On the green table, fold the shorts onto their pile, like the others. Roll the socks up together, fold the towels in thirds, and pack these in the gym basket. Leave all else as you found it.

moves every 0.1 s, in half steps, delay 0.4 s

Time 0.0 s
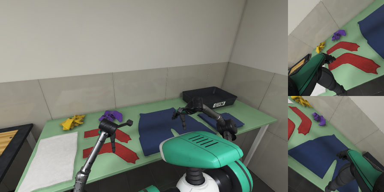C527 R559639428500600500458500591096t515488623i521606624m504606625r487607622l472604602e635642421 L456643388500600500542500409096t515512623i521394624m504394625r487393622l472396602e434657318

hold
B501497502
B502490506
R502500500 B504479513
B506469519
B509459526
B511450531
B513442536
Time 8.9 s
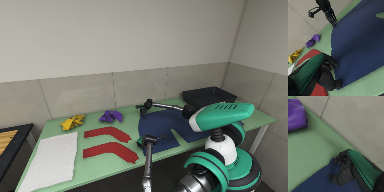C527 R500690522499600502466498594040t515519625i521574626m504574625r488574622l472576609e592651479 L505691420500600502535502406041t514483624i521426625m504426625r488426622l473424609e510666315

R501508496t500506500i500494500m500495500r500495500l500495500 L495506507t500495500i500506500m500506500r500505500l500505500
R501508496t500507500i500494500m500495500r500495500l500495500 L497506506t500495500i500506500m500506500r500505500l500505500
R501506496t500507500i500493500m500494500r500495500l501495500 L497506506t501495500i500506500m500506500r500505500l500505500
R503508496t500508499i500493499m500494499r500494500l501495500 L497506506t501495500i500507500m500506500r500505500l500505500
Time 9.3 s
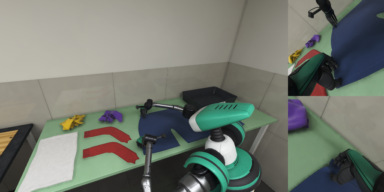C527 R500690521499600502465498594029t515524625i521567626m504568625r488568622l472569609e593651481 L505691421500600502535502406033t515480624i521432626m504432626r488433622l473431609e509667316

R501508494t500509499i500493500m500494500r500494500l500495500 L497506506t500494500i500507499m500506499r500505500l500505500
R501508494t500509499i500493500m500495500r500494500l500495500 L497506506t500494500i500508499m500506499r500505500l500505500
R501506496t500503499i500493499m500495500r500494500l500495500 L497506506t500494500i500508499m500506500r500505500l500505500
R503508496t500501499i500491498m500494500r500494499l500495500 L497506506t500494500m500505500r500506500l500505500
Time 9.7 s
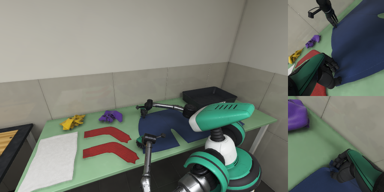C527 R501690520499600502466498594017t515529625i521560626m504562626r488561622l472563609e594651481 L504691422500600502535502406022t515475624i521437626m504440626r488439622l473437609e509668317

Ri500495499m500494500r500494499l500495500 L497506506t500493500i500507499m500505500r500506500l500505500
R500506498m500494499r500495500l500495500 Lt500498499i500506499m500505499r500506500l500505500
Rt500504499i499497499 Li500506499m500505499l500504500
R498508498t502518495i499491497m500496498r500498500 Lt502481494i499507497m500505497
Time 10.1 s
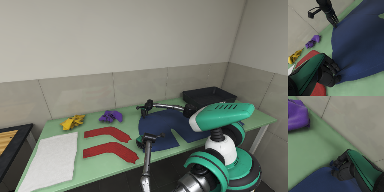C527 R501690518499600502465498594007t515533625i521554627m504556626r488554622l472556609e594651482 L504691424500600502535502406010t515470625i521444626m504447626r488445622l473444609e508669319

Rt503531488i498484493m500493496 L498506500t504467488i498513494m501508495
Rt505540481i498479490m501491494 Lt505458481i498517491m501510494
Rt506540481i497480490m501490495l500499500
Li498520490m502511494
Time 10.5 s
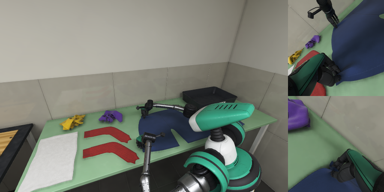C527 R501690518499600502466498594005t515531625i521551626m504550626r487548622l472550609e595651482 L504691424500600502535502406005t514470625i522450625m504450626r488453622l472450609e508669319

L498504500t505464482
Rt506539481i497479489m502489494 Li498522490
Lt505464481m502511494
Rt506540481 Lm502512494
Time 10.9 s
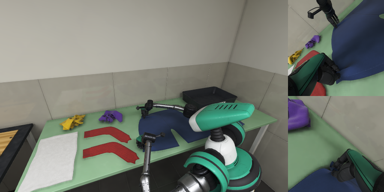C527 R501690518499600502465498594001t514533625i521548625m504550625r487547622l472549609e595651482 L504691424500600502535502406000t514463624i520449626m502452625r488453622l473451609e508669319

Lt505463481
R500506500m503489494 L500502502
R502500502 L504492503i497522489
R504490503m502488494 L507478505
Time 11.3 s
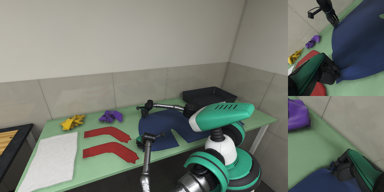C527 R501690518499600502465498594000t514534625i522549625m502550625r487547622l472549609e595651482 L504691424500600502535502406000t515463624i522449626m504451626r488453622l473451609e508669319

R506478503 L513458506
R508466503 L519444507
R510462504498500500500 L527438508
R514464504 L531440511
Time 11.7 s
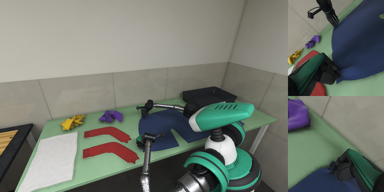C527 R501690518499600502466498594000t514534625i522549625m504550626r487547622l472549609e595651483 L504690424500600502535502406000t515463624i522449626m503452626r488453622l473451609e508669320

R513470506498502502500 L535442511
R513472506499504504500 L536446514498502500500
R516474504499504504500 L540448514
R517476505499502504500 L540450514500504500500
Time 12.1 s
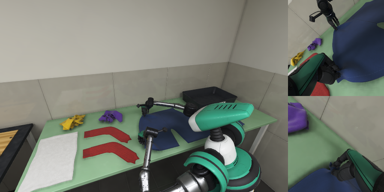C527 R503684519499600502465498594000t515534625i522549625m508549626r487547622l472549609e596648483 L507680426500600502535502406000t515462624i522449626m503452626r488453622l473451609e505668325

R517476507497502504500 L542448515
R515476506497502504500 L542448515500504500500
R515476506497502504500 L542450517
R516478504497502504500 L542450517
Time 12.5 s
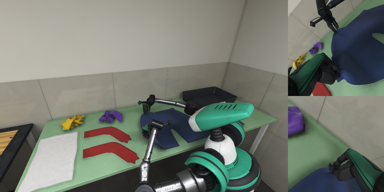C527 R505678519498600501467499594000t515534625i522549625m508550626r487547622l472549609e599645485 L515669428499600501534502406000t515462624i522449626m503452626r488453622l473451609e502666336

R517478505497504504500 L542448515500502500500e497458544
R516478504499504504500 L540450514500504500500e501446531
R512482504 L531464511e502456516
R506486503500500502500 L519476505
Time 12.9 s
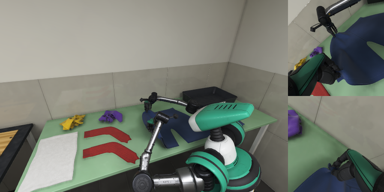C527 R508674521495600499469499595000t515534625i522549625m508550626r487547622l472549609e602644488 L523659431499600502532502405000t515462624i522449626m503452626r488453622l473451609e500662346

R504496501 L508492501
hold
hold
hold
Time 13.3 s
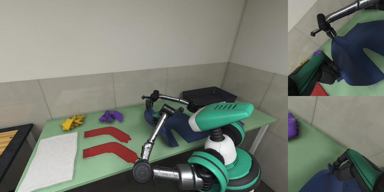C527 R511669522492600499471499596000t515534625i522549625m508550626r487547622l472549609e605642490 L531649434499600502530502405000t515462624i522449626m503452626r488453622l473451609e500652354

hold
R500500500
hold
hold
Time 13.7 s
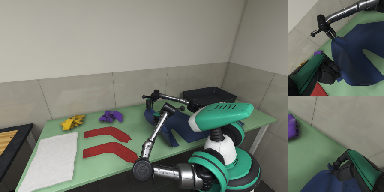C527 R512669522492600498470499596000t515534625i522549625m508550626r487547622l472549609e606642490 L532648435499600501530502405000t515462624i522449626m503452626r488453622l473451609e500651355

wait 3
B500499500
B498495501
L502498500 B493488503
B488480505
B484472507
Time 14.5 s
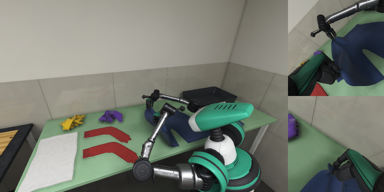C527 R512669522492600498470499596000t515534625i522549625m508550626r487547622l472549609e606642490 L532648435499600502530502405000t515462624i522449626m503452626r488453622l473451609e500651355

B481464509
B478458511
B475452512
B472448513
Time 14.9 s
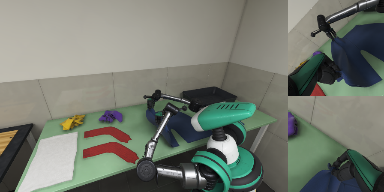C527 R516669523492600498470499595000t515534625i522549625m508550626r487547622l472549609e609642492 L537648436499600502531502405000t515462624i522449626m503452626r488453622l473451609e505651355

B470444513
B469443514
B468442514
B469443514
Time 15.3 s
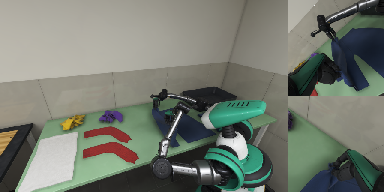C527 R530669526492600498467499594000t515534625i522549625m508550626r487547622l472549609e623642497 L554648440499600502534502406000t515462624i522449626m503452626r488453622l473451609e523651358

B470444514
B472448513
B474452512
B478458510
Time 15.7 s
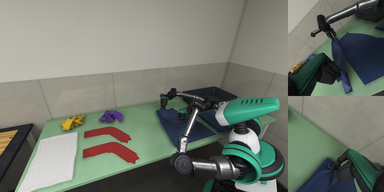C527 R549669531492600498463499593000t516534625i522549625m508549626r487547622l472549609e643642505 L576648445499600502537502407000t515462624i522449626m503452626r488453622l473451609e548651362

B481465509
B485473506
B489480505
B494488503
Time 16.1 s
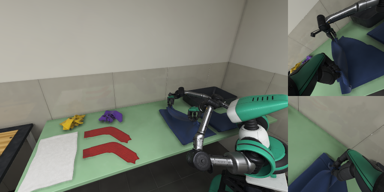C527 R566669535492600497460499592000t516534625i522549625m508549626r487547622l472549609e661642514 L596648451499600501541502409000t515462624i522449626m503452626r488453622l473451609e571651367

hold
hold
hold
hold
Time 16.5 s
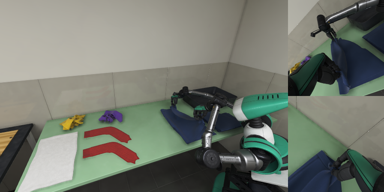C527 R574669538492600497458499591000t516534625i522549625m508549626r487547622l472549609e671642519 L606648454499600501542502409000t515462624i522449626m503452626r488453622l473451609e584651371

hold
hold
hold
R502502502499500504500 L507506505500500502500
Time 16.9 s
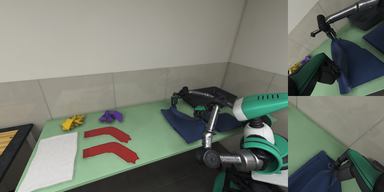C527 R574669538492600497458499591000t516534625i522549625m508549626r487547622l472549609e672642519 L605648454499600501543502409000t515462624i522449626m503452626r488453622l473451609e585651371

R505504505497502508500 L519514511497502504500
R509510509494504511500 L531526521497504508500
R510512512494504513500 L538532526495504509500
R512516514494504515500 L542538529494504511500e502480527
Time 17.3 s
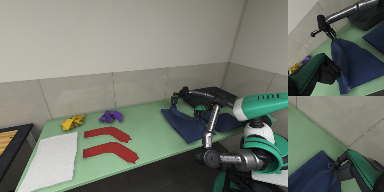C527 R574669538492600497458499591000t516534625i522549625m508549626r487547622l472549609e672642519 L606648454499600501543502410000t515462624i522449626m503452626r488453622l473451609e585651371

R512514514492504515500 L542538527494504511500e503476523
R512514514492504515500 L542536527494506511500e502482529
R510514512492504515500 L542536527495506509500
R510518512492504515500 L542538527495504509500
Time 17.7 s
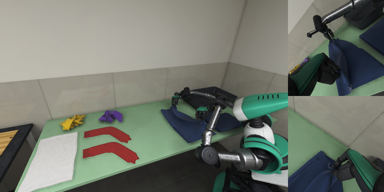C527 R575671540484599495460499592000t516534625i522549625m508549626r487547622l472549609e675644523 L612654459494600499540501408000t515462624i522449626m503452626r488453622l473451609e585652375

R510516512491504517500 L542540527496504510500
R510518512493504517500 L541542525496504510500
R512518512494504515500 L541542523496504510500
R511520510494502515500 L539544520497502508500e511480534
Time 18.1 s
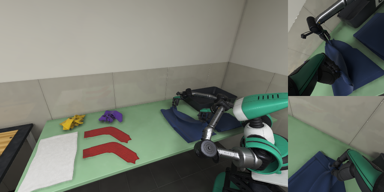C527 R577674542473596490463500593000t516534625i522549625m508549626r487547622l472549609e682648529 L620662464486599495537500407000t515462624i522449626m503452626r488453622l473451609e586648382

R511520510494500515500 L538546518497500508500e512474530
R511520508494500515500 L536546516497500508500e511484534
R511522508494500515500 L536548516497500508500e512498542
R509524507493500517500 L534550515499500506500
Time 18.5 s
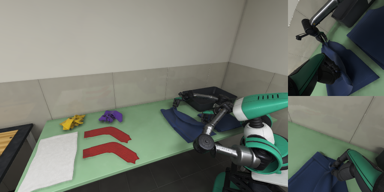C527 R579678545462592486466500594000t516534625i522549625m508549626r487547622l472549609e688653533 L628670469479598492534500406000t515462624i522449626m503452626r488453622l473451609e587648391

R507520507494500515500 L534546515499500506500
R507514505496500512500 L527534510499500506500
R506508503497500508500 L517520507
hold
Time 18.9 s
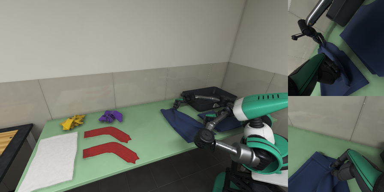C527 R580683546453586483466500594000t516534625i522549625m508549626r487547622l472549609e695657536 L635680472474596490535500406000t515462624i522449626m503452626r488453622l473451609e589645399

R500502500 L502504500
hold
hold
hold
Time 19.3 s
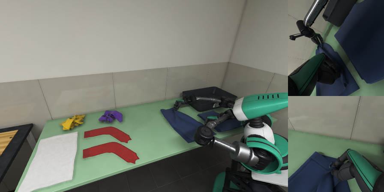C527 R581685547446582480466500594000t516534625i522549625m508549626r487547622l472549609e700660538 L639687474471595490535500406000t515462624i521449626m503452626r488453622l473451609e592646406

hold
hold
L502498500
hold
hold
L502498498
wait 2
R500498500 L498498500
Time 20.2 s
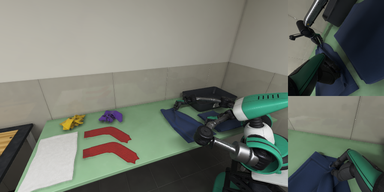C527 R581685547446582480466500594000t516534625i522549625m508549626r487547622l472549609e700660538 L639687474471595490535500406000t515462624i521449626m503452626r488453622l473451609e592646406

R494490497502500498500 L492486497500500498500
R485482494503500496500 L483472491501500496500
R473470490503500492500 L472456486501500494500
R466462487504498488500 L462444482501500492500
R462458484506500489500 L458438481504500490500
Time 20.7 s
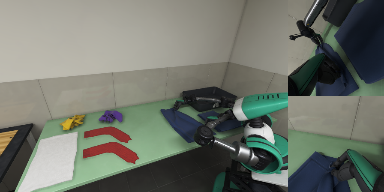C527 R581685547446582480466500594000t516534625i522549625m508549626r487547622l472549609e700660538 L639686474471595490535500406000t515462624i521449626m503452626r488453622l473451609e592646406

R462458486506500489500 L458436481504500490500
R462460486506500489500 L458436481504500490500
R460460486506500489500 L458436481504500490500e492490450
R458464483506500489500 L455442479504500490500e494490448
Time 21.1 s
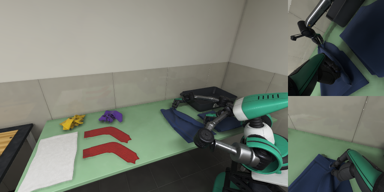C527 R576679546452586482465500594000t515534625i522549625m508549626r487547622l472549609e693657535 L633677472476597491535500406000t515462624i521449626m503452626r488453622l473451609e589645399

R456468483506500489500 L449446478504500490500
R454474483506502489500 L445450475502500488500
R452478484505502491500 L443452475504500488500
R450480484505500491500 L441454475504500488500
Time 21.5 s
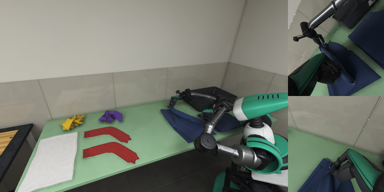C527 R568672543459590485465500594000t515534625i522549625m508549626r487547622l472549609e681651529 L625665468482598494534500406000t515462624i522448626m503452626r488453622l473451609e587644389

R452480484505500491500 L441456475504500490500
R464484486505502493500 L443456475504500490500
R483492493503502496500 L447458478504500490500
L466472485503500492500
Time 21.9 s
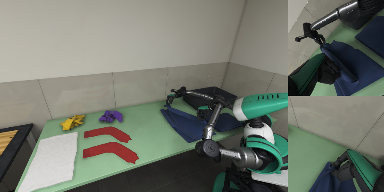C527 R559667540466593488465500594000t515534625i522549625m508549626r487547622l472549609e668645517 L614655463490599496534500406000t515462624i522448626m503452626r488453622l473451609e586644379

L487488494
hold
hold
hold
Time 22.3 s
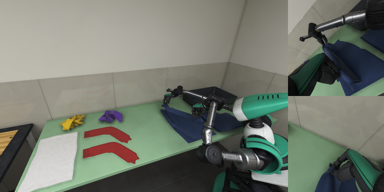C527 R553665537471595489465500594000t515534625i522549625m508549626r487547622l472549609e656641497 L603646459497600499534500406000t515462624i522448626m503452626r488453622l473451609e586645372

hold
hold
R504498501
hold
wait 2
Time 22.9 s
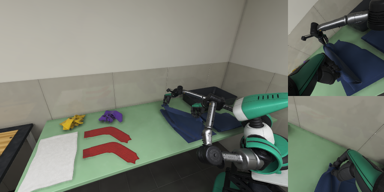C527 R553665537470595490465499594000t515534625i522549625m508549626r487547622l472549609e656641497 L602646459498600499534500406000t515462624i522448626m503452626r488453622l473451609e586646371

L500498500
R500498500500500498500
hold
R500498498
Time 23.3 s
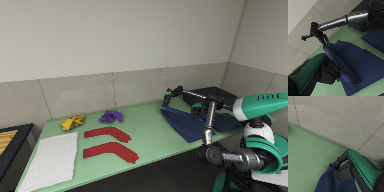C527 R553665538470595490465500594000t515534625i522549625m508549626r487547622l472549609e657641498 L602646459498600499534500406000t515462624i522448626m503452626r488453622l473451609e586646371

hold
hold
hold
hold
